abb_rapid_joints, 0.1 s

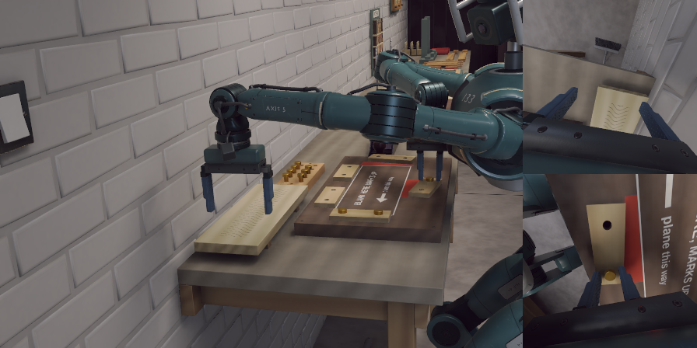R joints 104 22 -91 142 -76 88 29, 212 -80 58, 2 -11 -99, 100 -1 2, 32. L joints 115 49 -113 64 107 -93 -78, 546 407 126, 0 -1 -100, 100 0 0, 110. Torso joints 252. Base. Camera 114 1540 523, 31 -91 -27, -95 -30 -6
T_ROB_R: MoveAbsJ [104.5,22.4,-91.0,142.1,-76.0,88.1,29.0], vmax, fine, tool0;
T_ROB_R: g_MoveTo 31.7;
T_ROB_L: MoveAbsJ [114.8,49.3,-113.4,64.0,106.7,-93.4,-78.0], vmax, fine, tool0;
T_ROB_L: g_MoveTo 110.0;
Set_torso [252.3];
Set_base [0.0,0.0,0.0];

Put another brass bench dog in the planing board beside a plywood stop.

T_ROB_R: MoveAbsJ [105.4,22.8,-89.4,141.8,-74.0,88.8,28.5], vmax, fine, tool0;
Set_base [0.0,-0.2,0.0];
